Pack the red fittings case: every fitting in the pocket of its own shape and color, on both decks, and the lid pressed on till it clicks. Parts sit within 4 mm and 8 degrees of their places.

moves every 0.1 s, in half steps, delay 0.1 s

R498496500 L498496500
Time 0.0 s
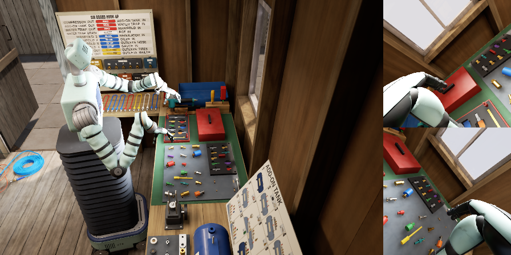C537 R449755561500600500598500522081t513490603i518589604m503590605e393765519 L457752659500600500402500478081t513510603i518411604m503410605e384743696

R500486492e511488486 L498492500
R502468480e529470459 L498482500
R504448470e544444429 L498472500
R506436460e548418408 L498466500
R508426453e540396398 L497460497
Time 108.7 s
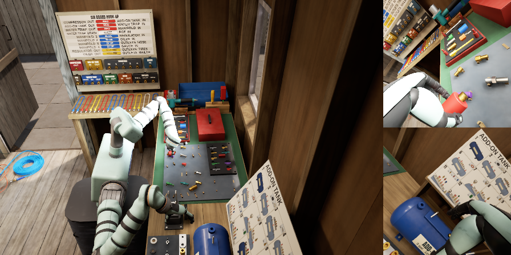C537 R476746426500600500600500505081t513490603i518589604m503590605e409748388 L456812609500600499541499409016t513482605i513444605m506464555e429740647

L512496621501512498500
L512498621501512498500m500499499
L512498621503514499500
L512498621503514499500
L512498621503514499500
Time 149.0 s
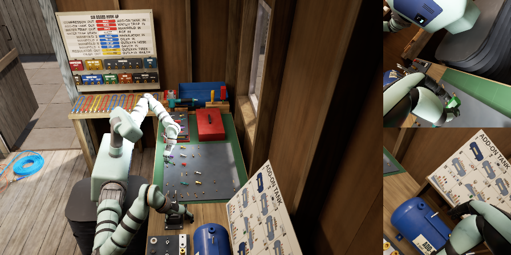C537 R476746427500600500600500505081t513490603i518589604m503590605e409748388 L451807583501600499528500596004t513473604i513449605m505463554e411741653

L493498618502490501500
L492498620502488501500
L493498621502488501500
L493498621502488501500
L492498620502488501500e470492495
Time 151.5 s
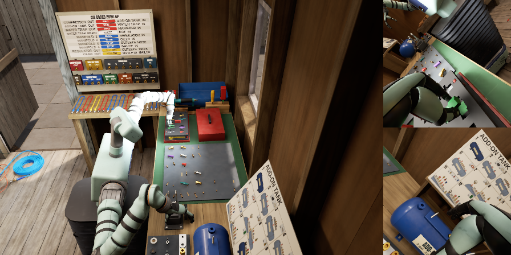C537 R477746427500600500600500505081t513490603i518589604m503590605e409748388 L448816681508600501492500600005t513473604i513449605m505462553e402742655

L494508501
L497508501
L501506498
L501502498
L498500499501500498500
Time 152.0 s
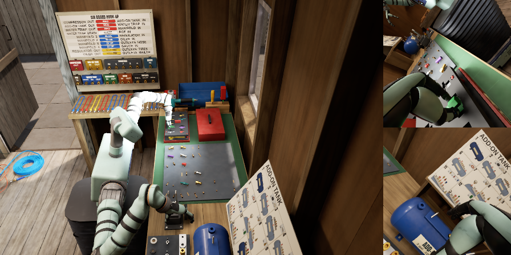C537 R476746427500600500600500505081t513490603i518589604m503590605e409748388 L448818682513599501489501599005t513473604i513449605m505462553e402743655

hold
hold
L500500500502500501500t500490497i501510497
Lt500496499i500503499
L500500500503500499500t500501500i500499500
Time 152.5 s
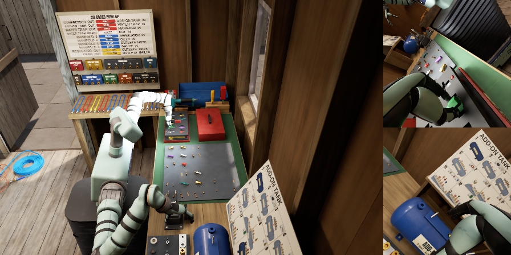C537 R476746426500600500600500505081t513490603i518589604m503590605e409748388 L448818682513599502489500599005t513473605i513449605m505462553e402742655

L500500500504500500500t500501500i500498500
L500498500t500501500i500498500
L499492497t500502499i500497500
L501468494t500506499i500493500m500500501
L505446484500502500500t500511500i500488501m500499503
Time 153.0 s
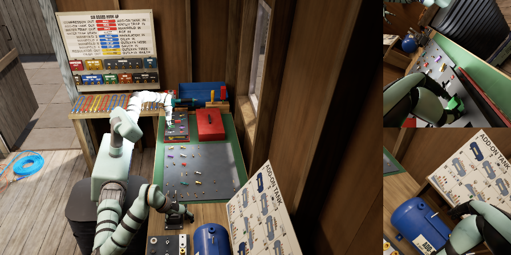C537 R477746427500600500600500505081t513490603i518589604m503590605e409748388 L448815681513599503489498599011t513477604i513445605m505462553e400740655

L517448450499508502500i500490500m500500505
L535464413498516503500m500500505
L544480395499520506500m500500505
L548492389499520506500m500501504
L547496386499522506500m500501503
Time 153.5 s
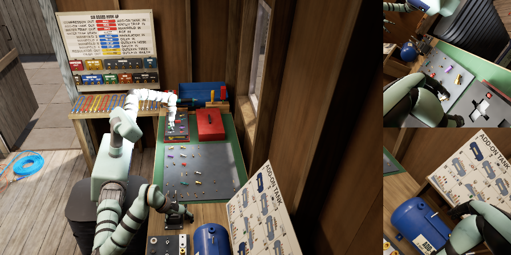C537 R476746427500600500600500505081t513490603i518589604m503590605e409748388 L458807659509600502503498600025t513486605i513435605m505462560e397735653

L547498386497524505500m500501502
L547498386497524505500
L547500386499524506500e557528503
L545508389499522506500e569530498
L544520395499520506500
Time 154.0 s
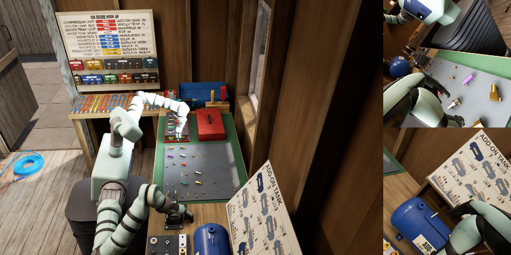C537 R476746427500600500600500505081t513490603i518589604m503590605e409748388 L470808627503600500526499597025t513487605i513435605m505463562e410741654

L534542420500518504500
L520556449499514502500
L507552474499508502500
L501538491
L498518499
